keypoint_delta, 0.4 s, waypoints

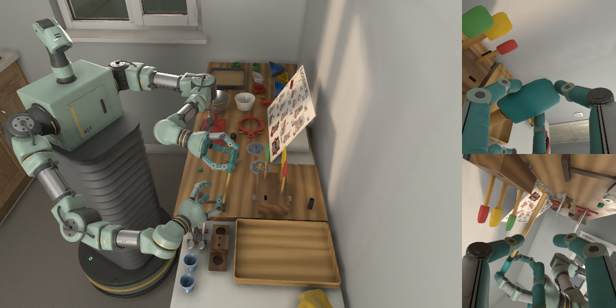R -72 799 680, 49 15 86, -85 -12 51, 48, tips 0 -32 147, 28 16 147, -28 16 147. L 4 675 736, 93 15 -32, 18 -98 8, 54, tips 0 33 146, 31 -18 146, -31 -17 146. Base. Camera 959, 0 67 74, 100 0 0

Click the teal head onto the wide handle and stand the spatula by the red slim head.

R488496477504500499496499503t500500500i500500500m501500500 L588487486504492538523465546t500494499i489505497m511504497
